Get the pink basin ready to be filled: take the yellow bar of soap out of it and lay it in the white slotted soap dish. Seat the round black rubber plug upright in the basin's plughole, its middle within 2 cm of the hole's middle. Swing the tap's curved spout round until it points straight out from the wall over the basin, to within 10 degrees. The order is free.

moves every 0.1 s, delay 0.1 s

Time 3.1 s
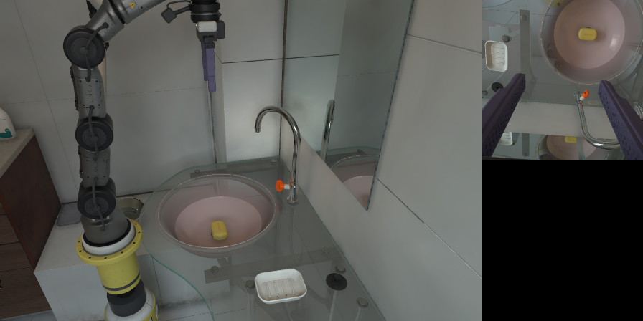C530 R478561448500600500479500598080e418533426

hold
R500506502500502500500
R499515504500505500500
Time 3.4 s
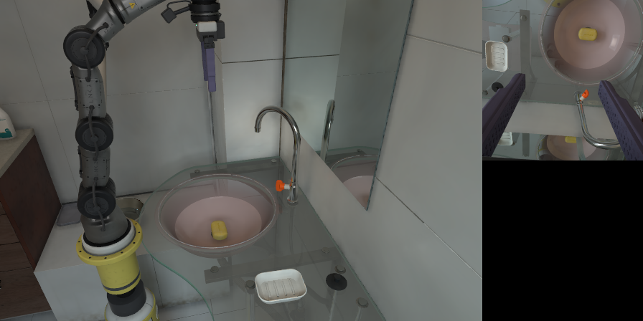C530 R478562448500600500480500598080e417533426

R499527507500510500500
R499538509500514500500
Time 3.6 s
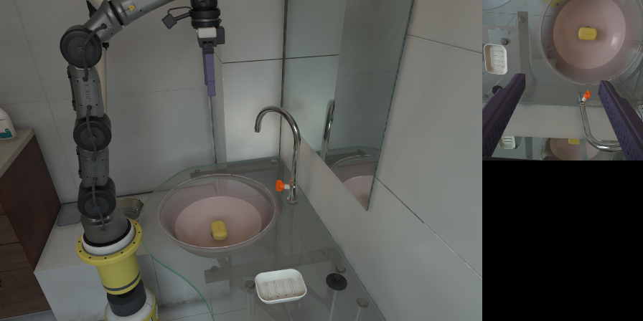C530 R478568449500600500487500599080e415532426

R498545511500516500500
R498548512500517500500
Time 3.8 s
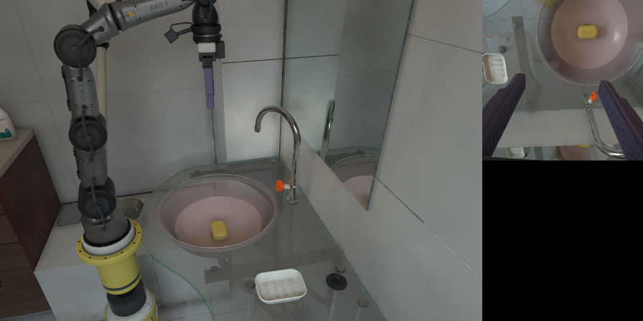C530 R478578452500600500500500600080e412532425

R498550513500518500500
R498550513500518500500
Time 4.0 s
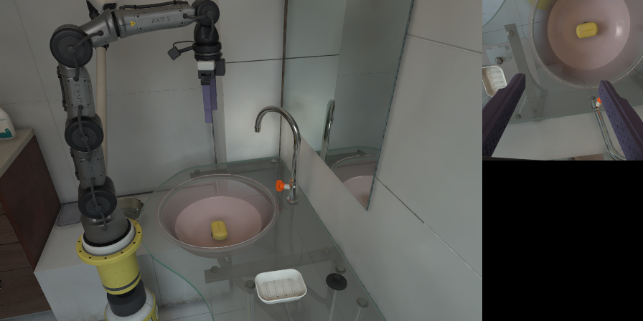C530 R477589455500600499513501599080e411532425

R498549512501517499500
R498549512501517499500
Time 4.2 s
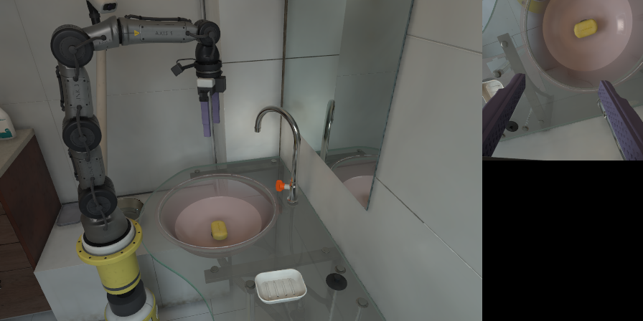C530 R477600457500600500526500596080e412532426

R498548513500518500500
R499549513500518500500
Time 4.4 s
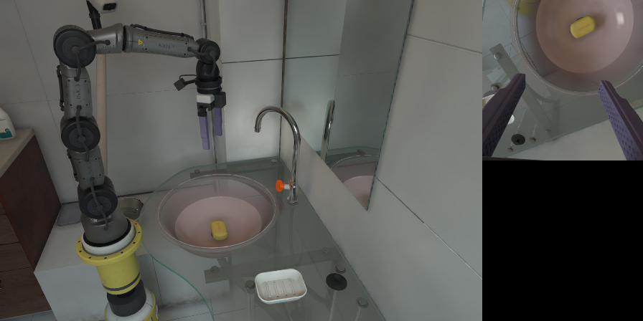C530 R477611460500600500539500592080e414533427

R499549512501517500500
R498549512501517500500
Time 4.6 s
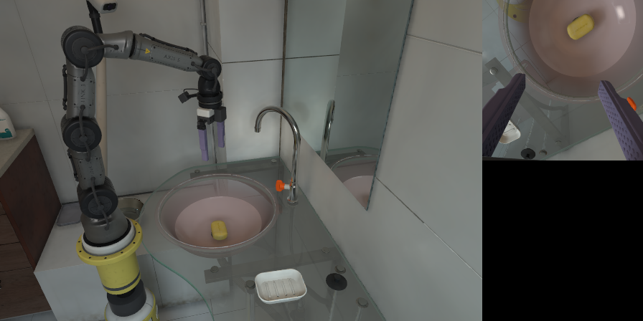C530 R476622463500600500551500586080e417534429

R498549512500518500500
R498549512500518500500
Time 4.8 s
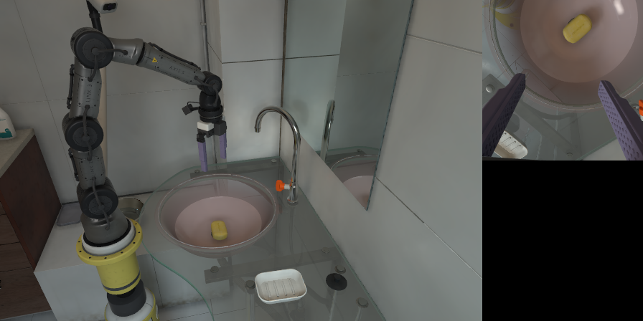C530 R476633465500600500563501578080e421535432

R498549512500517499500
R498550511500517499500
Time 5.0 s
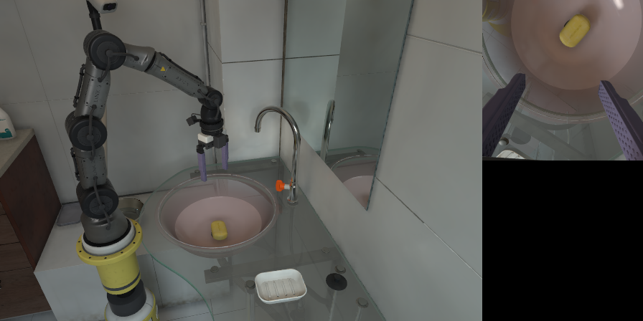C530 R475644468500600499572501569080e427537437

R499550510501518500500
R499549510501518500500
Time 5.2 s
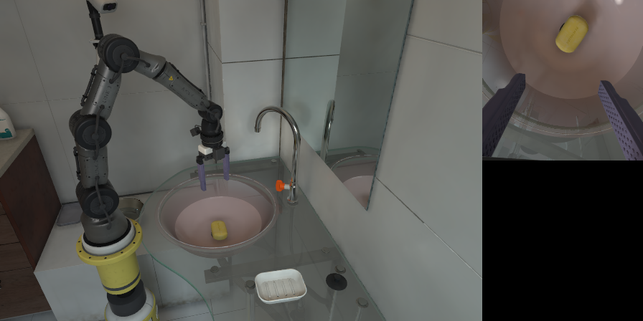C530 R475655470500600500581500558080e433541441

R499549510500518500500
R499550510500517500500
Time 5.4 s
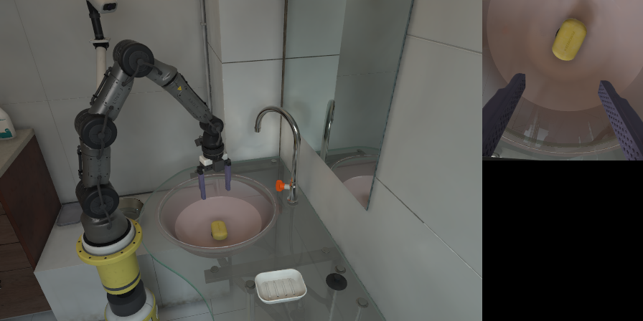C530 R475666473499600499588501547080e439546447

R499548509501517499500
R499545508501516499500
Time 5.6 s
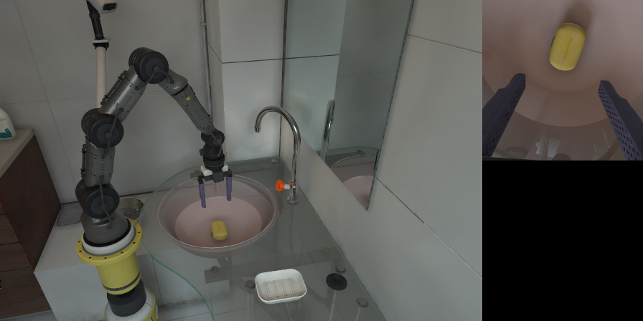C530 R475677475500600500594500535080e445552452

R499537507500513500500
R499526505500509500500
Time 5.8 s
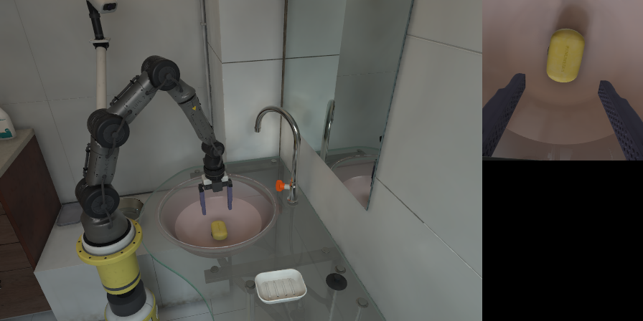C530 R474686476499600500597501525080e449557457

R499514503501505499500
R500505501
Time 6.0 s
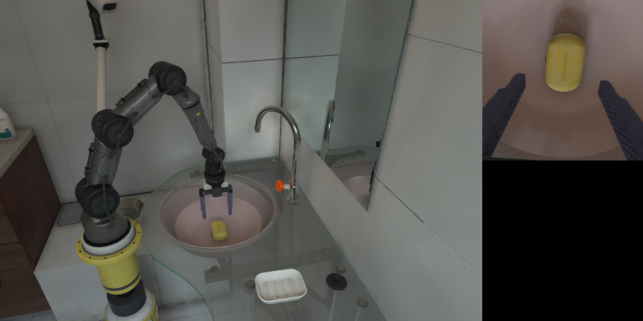C530 R474689477500600500598500520080e451560459

R500501500500500500500
hold
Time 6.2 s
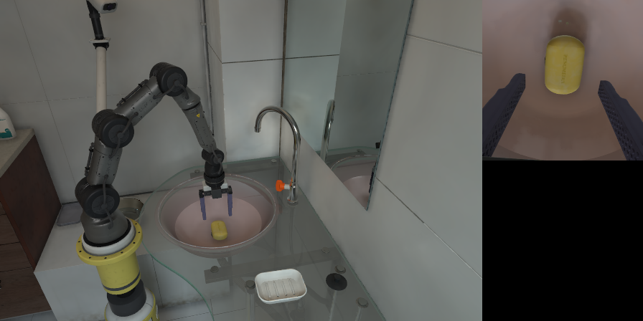C530 R474690477500600500598500520080e451560459

hold
R501505500
R501514500500500500493
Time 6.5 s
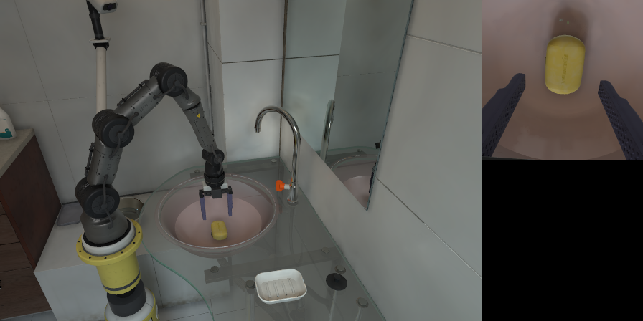C530 R474690477500600500598500520080e451561459

R501524500
R501531500500500500493
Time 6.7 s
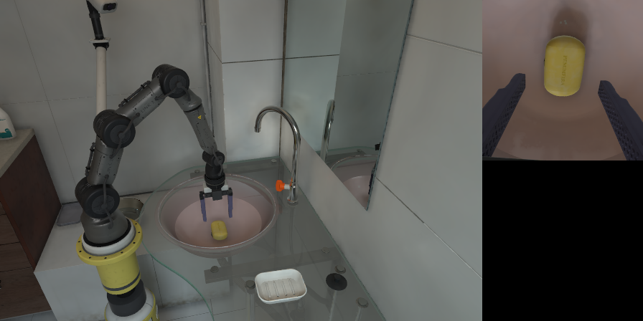C530 R474694477500600500598500520073e454565461

R501529500
R501521500e513516509
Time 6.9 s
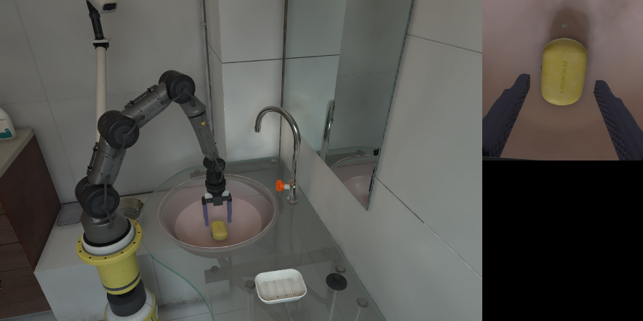C530 R474701477500600500598501520070e457570464

R500512500
hold
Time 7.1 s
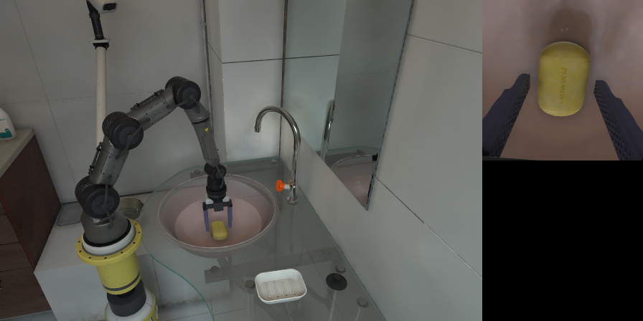C530 R475705477500600500598500520070e459572465

R500501500
R500500500500500500479
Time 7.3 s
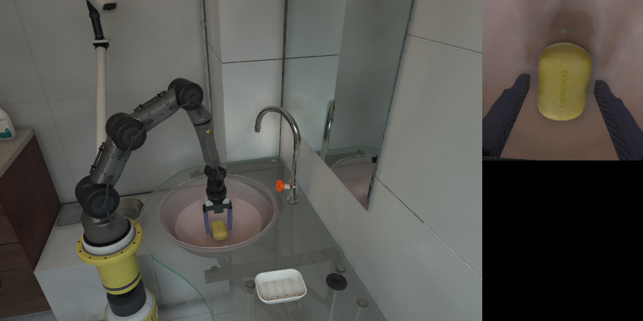C530 R475705477500600500598500520070e460572465

hold
hold
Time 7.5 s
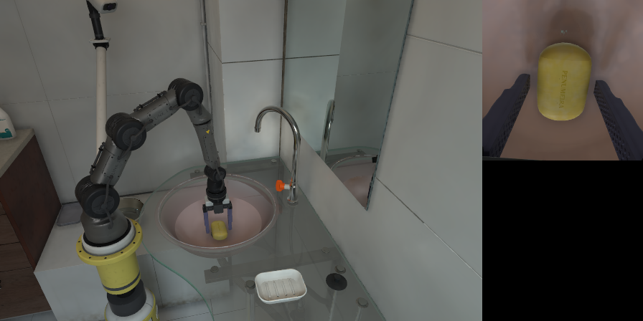C530 R475705477500600500598500520058e460572465

hold
hold
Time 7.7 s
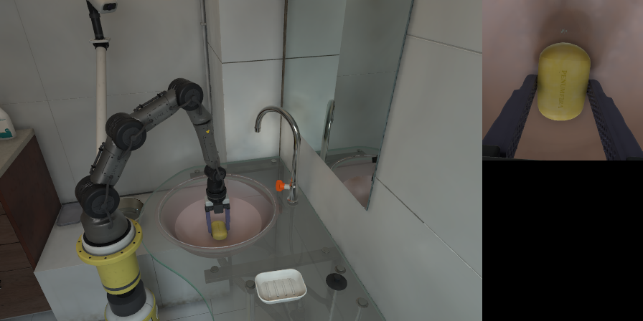C530 R475705477500600500598500520054e460572465

hold
R500491500500500500493
R501479499500499500504
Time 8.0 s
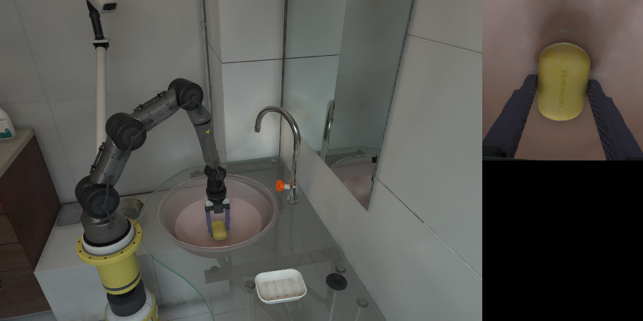C530 R475704477500600500598500520054e459571465

R503467496500493500500
R504459492500486500500
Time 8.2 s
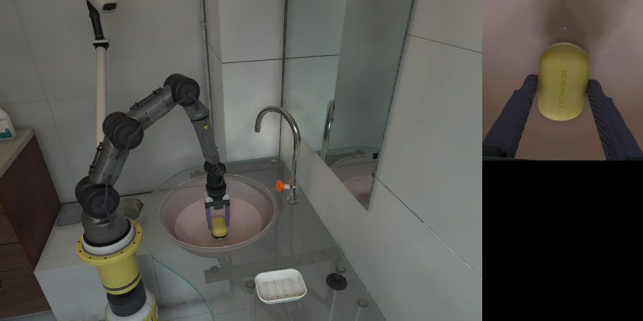C530 R475697476500600500597500525054e456565462

R505455490500483500500
R505455487500483500500
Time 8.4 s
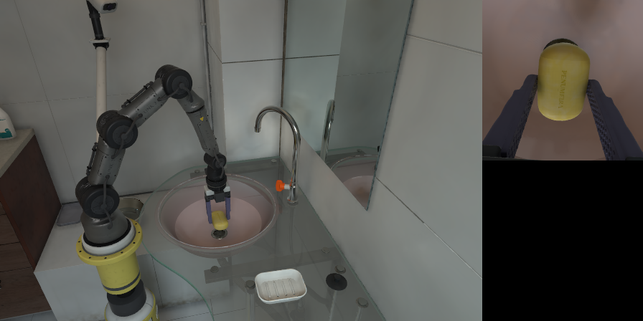C530 R476687474500600500593500537054e452558456

R508456482500483500500
R511458478499482500500
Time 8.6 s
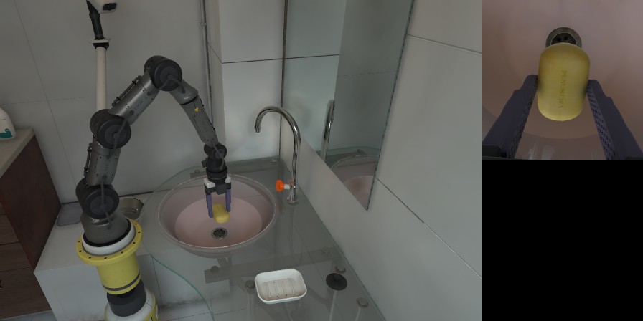C530 R478677470500600501587499549054e447551450

R513463473499482501500
R515468468500482500500
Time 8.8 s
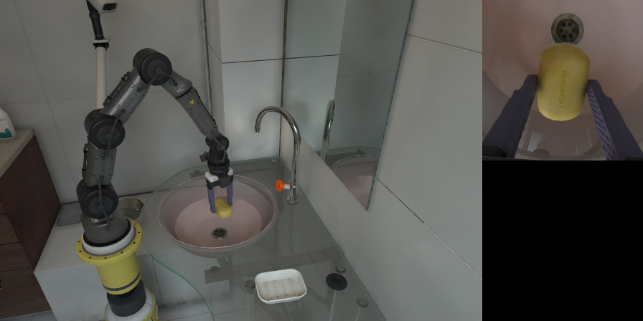C530 R481669464500600500580500561054e444547444

R517475463500482500500
R519482460499482500500
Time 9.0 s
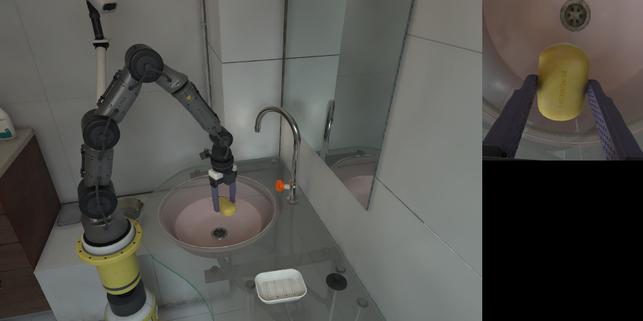C530 R484663456500600501571500571054e442544438

R520489458499482500500
R521494457499482500500
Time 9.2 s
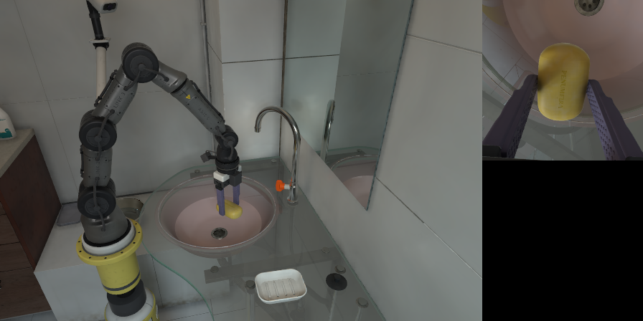C530 R489660447500600501560500580054e442543433

R521499456499483500500
R521501456500483499500
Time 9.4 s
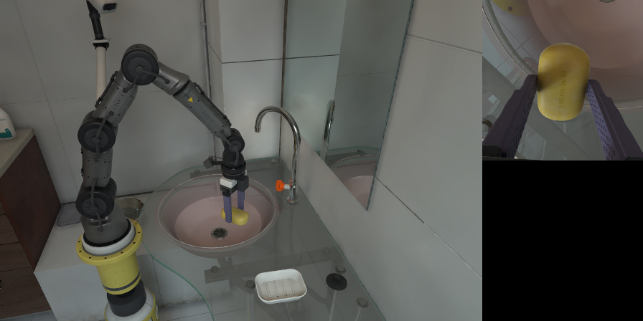C530 R494660437499600500549500587054e445544429

R521502456500482499500
R521503456499482500500
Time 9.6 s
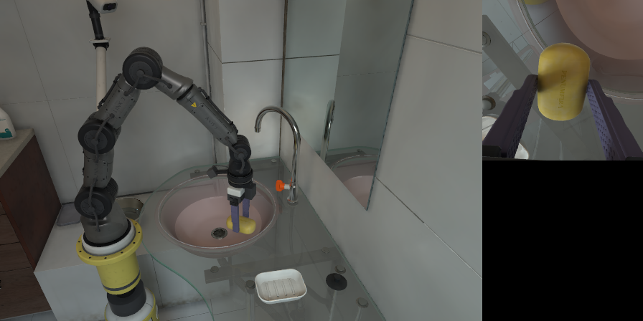C530 R498660428500600501537499593054e447545424

R521503456499482500500
R521503456499482500500
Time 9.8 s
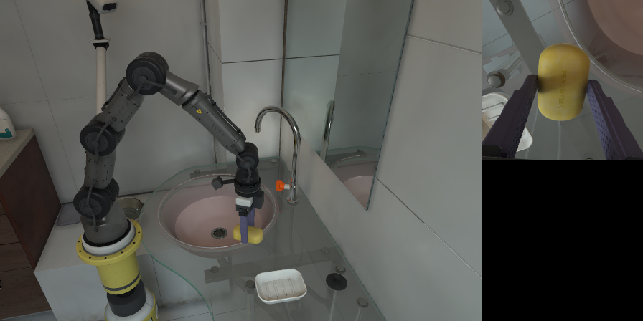C530 R503661418499600501524500597054e451547420

R521502456499482499500
R520502457500482499500
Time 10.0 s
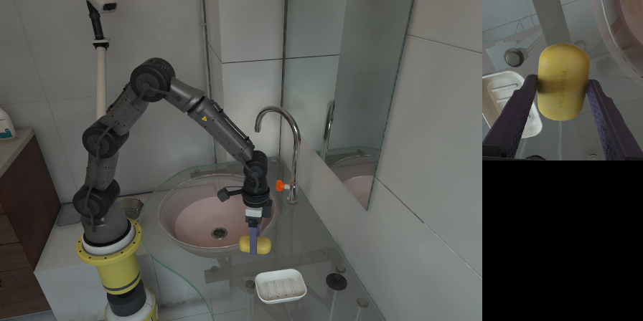C530 R507661408500600500511500599054e454549415

R520502459500483500500
R518502462499485500500
